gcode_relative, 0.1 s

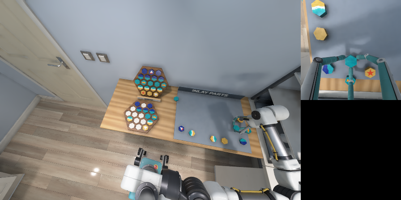R 503 -546 42, 0 0 -100, 92 -39 0, 43, tips 0 -27 199, 24 14 200, -25 14 199. Base. Camera 130 5 879, 46 13 -88, 26 -97 -1

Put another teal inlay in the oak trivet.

G91 G1 X-3.2 Y26.6 Z7.1 A0.0 B0.0 C1.1 S28.2
